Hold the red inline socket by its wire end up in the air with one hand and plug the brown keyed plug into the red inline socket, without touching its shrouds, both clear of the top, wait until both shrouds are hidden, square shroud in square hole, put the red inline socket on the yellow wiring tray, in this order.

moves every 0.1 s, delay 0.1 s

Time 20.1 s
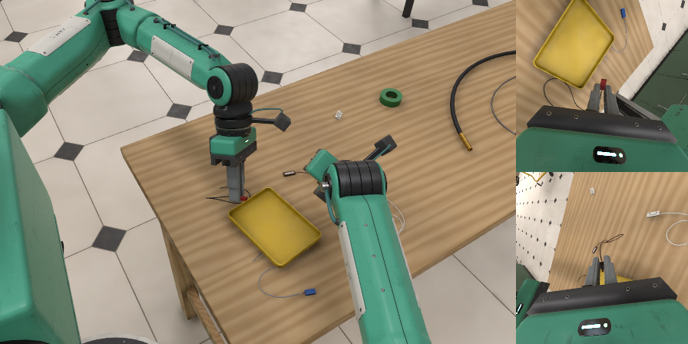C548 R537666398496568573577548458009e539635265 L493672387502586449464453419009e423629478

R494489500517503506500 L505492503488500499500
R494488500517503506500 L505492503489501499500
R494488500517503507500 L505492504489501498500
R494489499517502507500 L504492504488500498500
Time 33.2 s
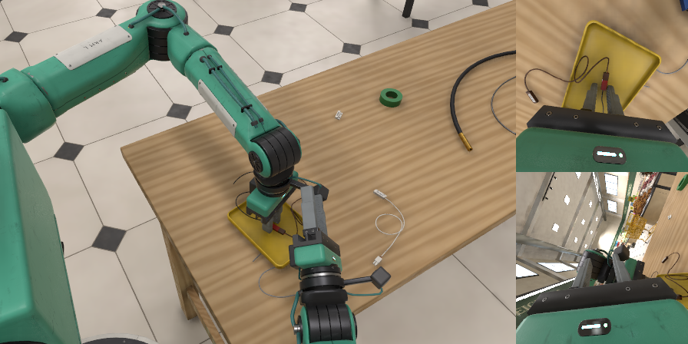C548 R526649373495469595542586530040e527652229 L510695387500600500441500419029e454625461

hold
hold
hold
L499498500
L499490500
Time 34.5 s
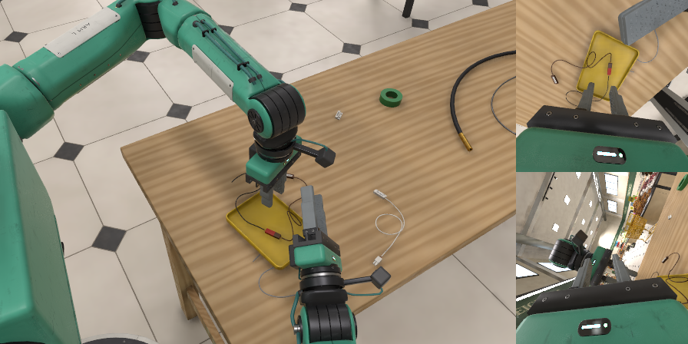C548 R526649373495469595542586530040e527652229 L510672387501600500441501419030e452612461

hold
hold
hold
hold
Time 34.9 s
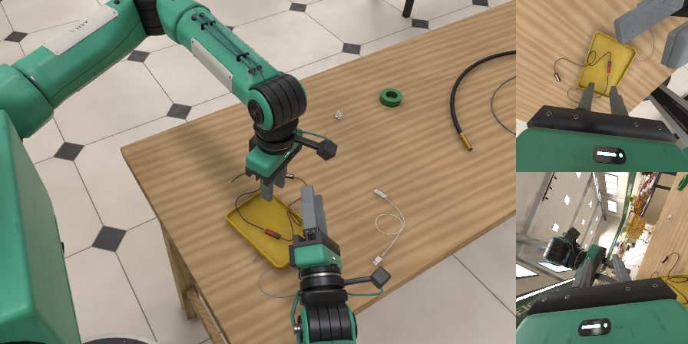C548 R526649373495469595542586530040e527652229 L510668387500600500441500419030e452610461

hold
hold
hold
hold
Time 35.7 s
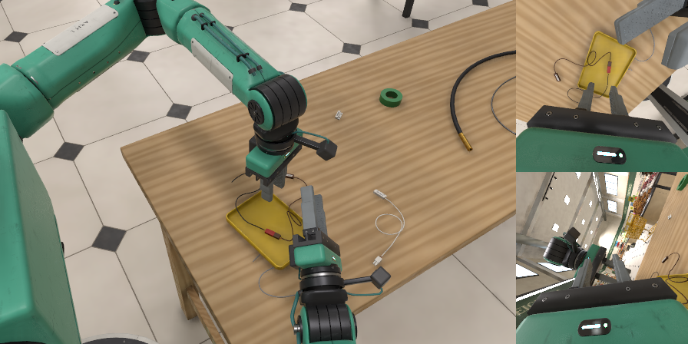C548 R526649373495469595542586530040e527652229 L510668387500600500441500419030e452610461

hold
hold
hold
hold
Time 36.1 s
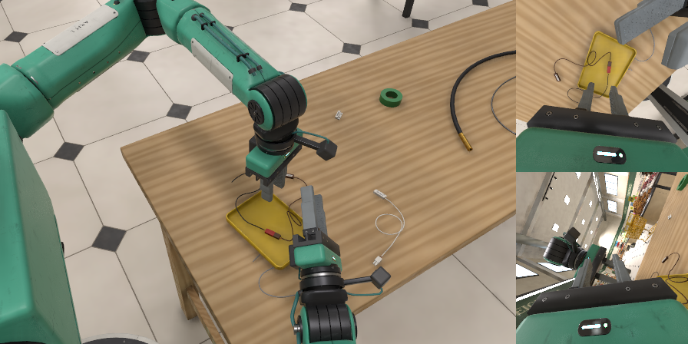C548 R526649373495469595542586530040e527652229 L510668387500600500441500419030e452610461

done
